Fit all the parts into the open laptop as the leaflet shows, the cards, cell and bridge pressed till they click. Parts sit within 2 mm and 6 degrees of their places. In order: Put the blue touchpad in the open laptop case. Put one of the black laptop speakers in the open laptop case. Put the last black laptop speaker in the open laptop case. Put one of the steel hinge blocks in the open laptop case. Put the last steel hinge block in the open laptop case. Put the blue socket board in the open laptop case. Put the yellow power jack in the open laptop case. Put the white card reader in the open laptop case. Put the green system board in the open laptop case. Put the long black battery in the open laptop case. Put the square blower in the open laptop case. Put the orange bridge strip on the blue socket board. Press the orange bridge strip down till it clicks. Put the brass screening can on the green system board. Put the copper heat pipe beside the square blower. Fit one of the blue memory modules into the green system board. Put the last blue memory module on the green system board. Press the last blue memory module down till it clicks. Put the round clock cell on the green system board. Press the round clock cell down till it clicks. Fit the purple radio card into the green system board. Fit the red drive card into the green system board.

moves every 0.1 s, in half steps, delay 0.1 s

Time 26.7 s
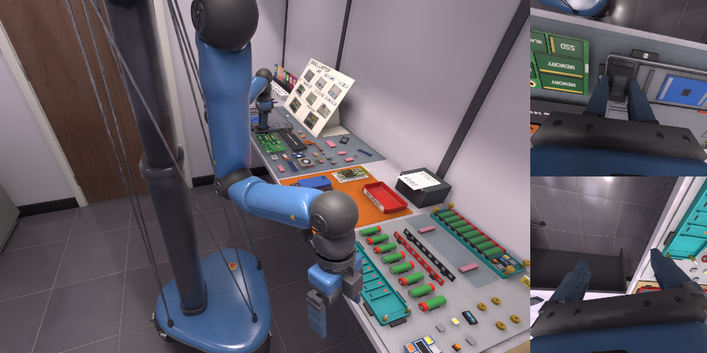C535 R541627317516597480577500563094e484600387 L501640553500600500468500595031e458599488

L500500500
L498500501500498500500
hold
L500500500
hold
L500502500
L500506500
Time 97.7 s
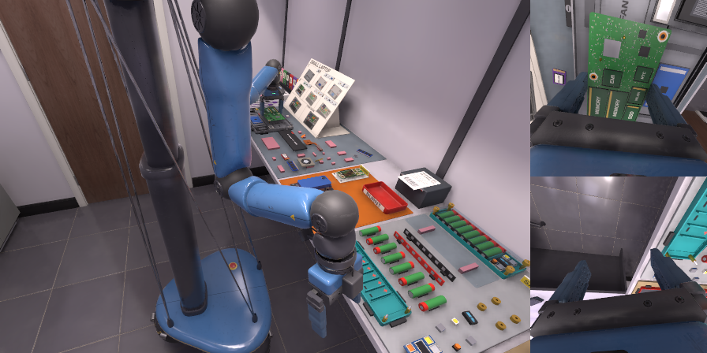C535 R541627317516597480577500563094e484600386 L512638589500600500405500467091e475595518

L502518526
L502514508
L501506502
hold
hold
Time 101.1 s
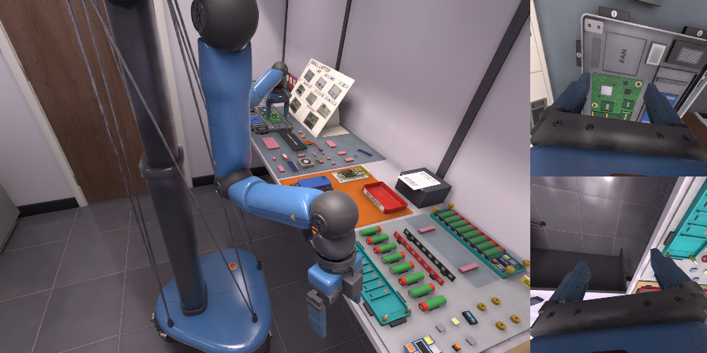C535 R541627317516597480577500563094e484600387 L520637572500600501405500467077e474597510

L532500405
L532500405
L532500405
L532500405
L531500412
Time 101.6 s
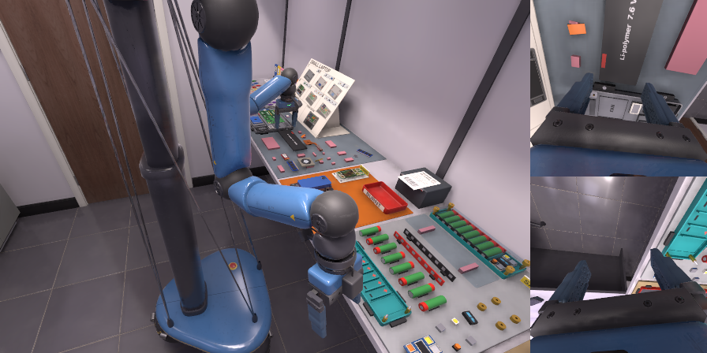C535 R541627317516597480577500563094e484600387 L529637545500600501405500467076e469599498

L527502421
L521502440
L515504459
L511508477
L504510491
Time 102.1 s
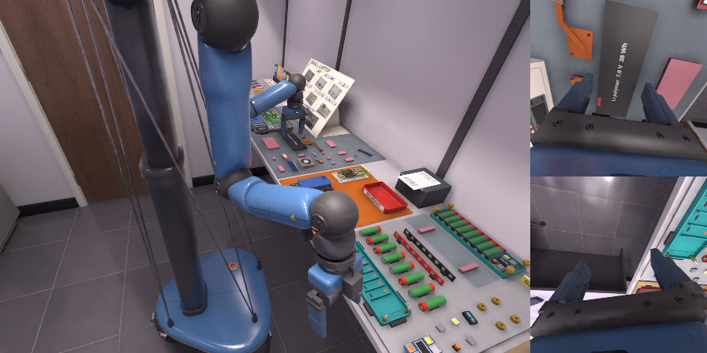C535 R541627317516597480577500563094e484600387 L535638528500600501405500467076e465599494

hold
hold
L500500500
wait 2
L500504500
L500508500
L499512498
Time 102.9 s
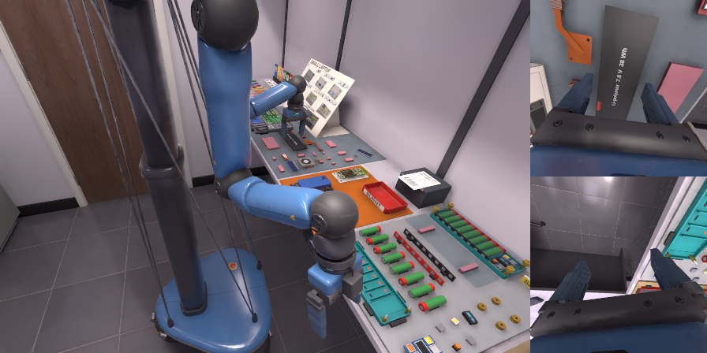C535 R541627317516597480577500563094e484600386 L535640527500600500405500467076e465599494

L499514498
L499510498
L500506500
L500506500
L500506500
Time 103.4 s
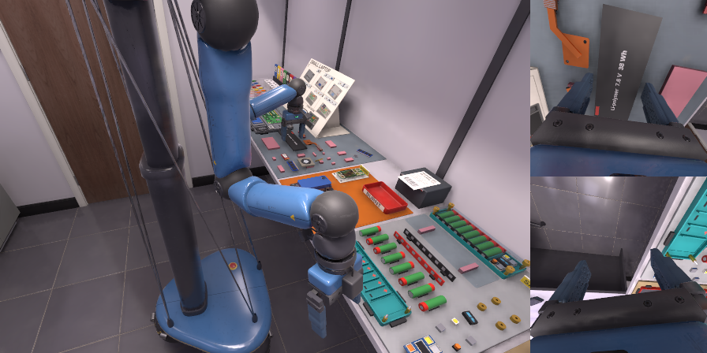C535 R541627317516597480577500563094e484600387 L535642527500600500405500467076e464600493

L500504500
L500502500
hold
L500500500500500500487
hold
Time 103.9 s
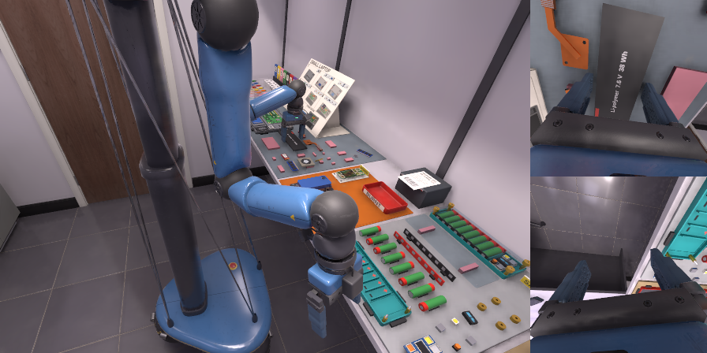C535 R541627317516597480577500563094e484600387 L535643527500600500405500467076e464600493

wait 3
L500500500500500500497
hold
hold
L500490500
L498480501
L491472509
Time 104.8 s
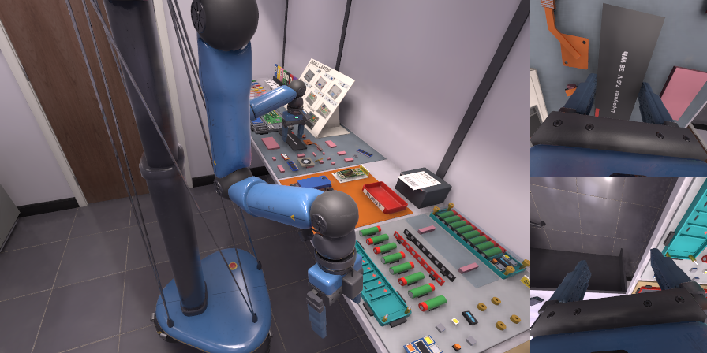C535 R541627317516597480577500563094e484600387 L535643527500600500405500467066e464600493

L483470520
L471480535
L460490550
L450496564
L442498575
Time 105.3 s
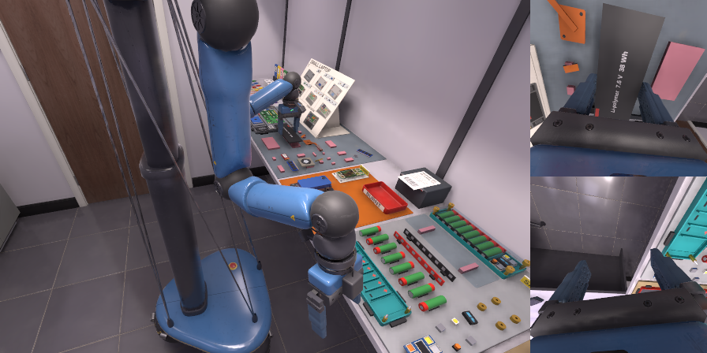C535 R541627317516597480577500563094e484600386 L529637535500600500405500468066e464600494

L436500578
L436500578
L437498579
L435498580
L437498579
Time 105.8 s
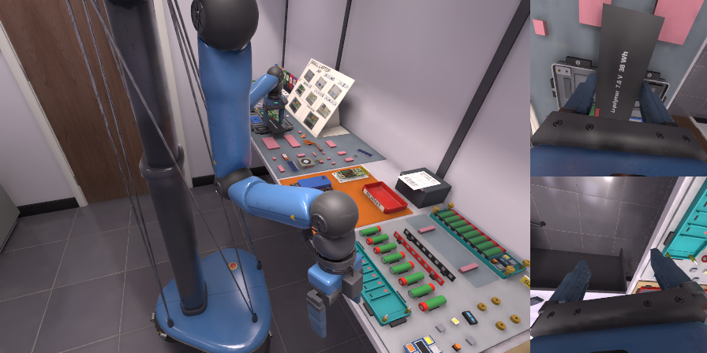C535 R541627317516597480577500563094e484600386 L510637558501600500405501467066e464599497

L439498578
L441500573
L448500565
L460506550
L471514535
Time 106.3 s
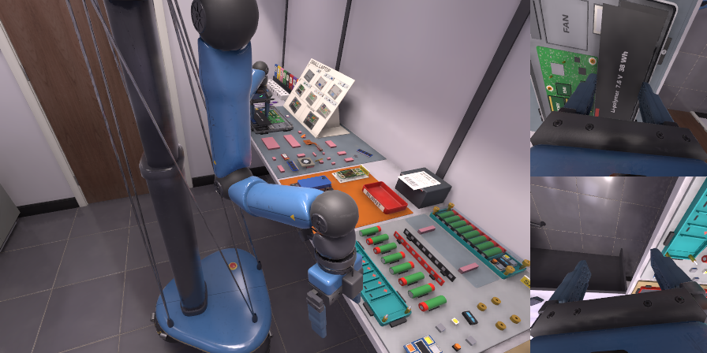C535 R541627317516597480577500563094e484600386 L495638576501600500405501467066e466599504

L486514521
L495510507
L498504501
hold
hold
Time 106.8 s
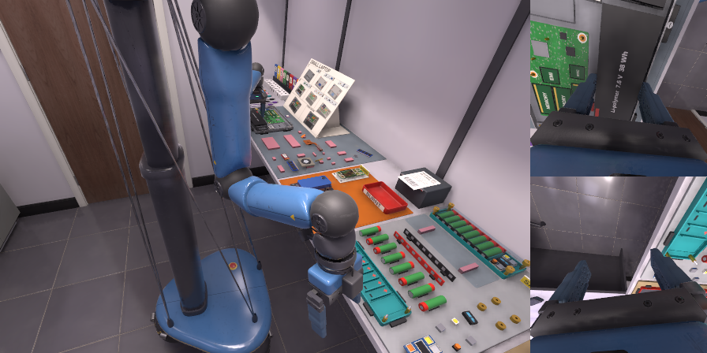C535 R541627317516597480577500563094e484600386 L491641581500600500405500467066e466598507

L500502500
hold
L500504500
L500504500
L500502500
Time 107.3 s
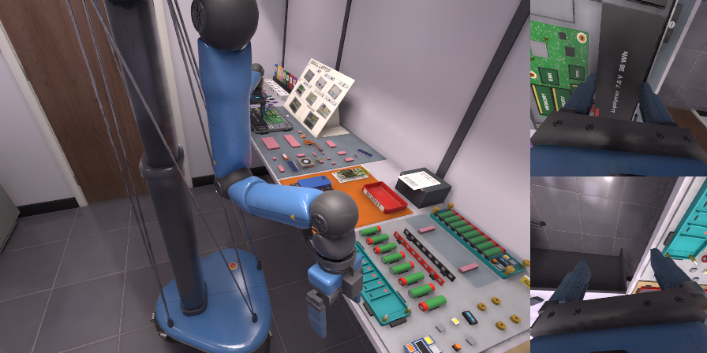C535 R541627317516597480577500563094e484600387 L491642581500600500405500467066e466598507

L500500500
L500500500
hold
hold
L499498498500500500510
L499498498500500500503
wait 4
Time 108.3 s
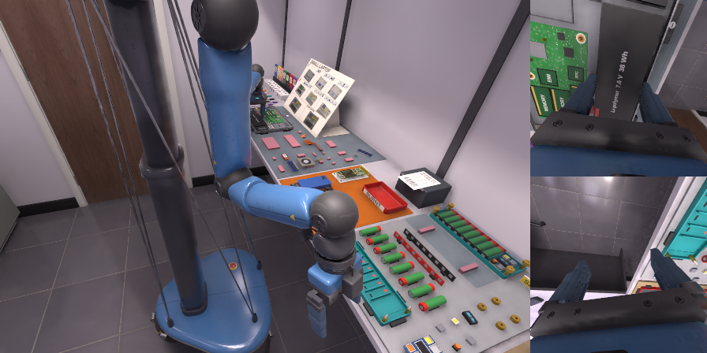C535 R541627317516597480577500563094e484600387 L491642581500600500405500467066e466598506

hold
L500500500
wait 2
L500492500
L501482497
L506476490
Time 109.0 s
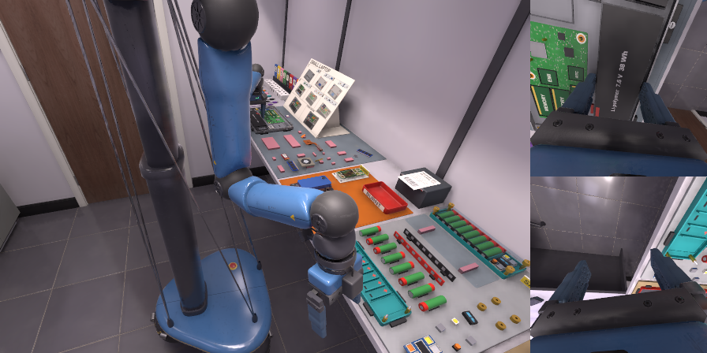C535 R541627317516597480577500563094e484600387 L491642581500600500405500467069e466598507

L511476478500500500497
L520486460
L530496444
L540500428500502500500
L545500416
